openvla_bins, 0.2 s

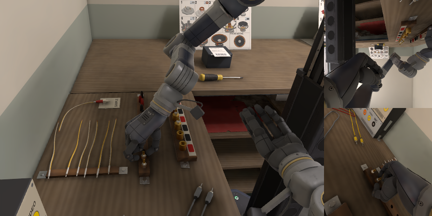R -54 134 654, -9 85 52, -81 24 -54, 11, tips 17 28 106, 17 66 108, 6 43 74, -10 41 66, -21 39 60. L 184 16 525, -44 -82 37, -37 -21 -91, 0, tips 15 -41 123, 22 -51 126, 4 -49 125, -12 -51 122, -27 -53 109. Base. Camera 493, 3 -83 -56

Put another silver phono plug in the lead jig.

128 130 130 128 128 128 30 128 128 128 128 128 128 128 128 128 128 128 128 128 128 128 128 128 128 128 128 128 0 128 128 128 128 128 128 128 128 128 128 128 128 128 128 128 128 128 128
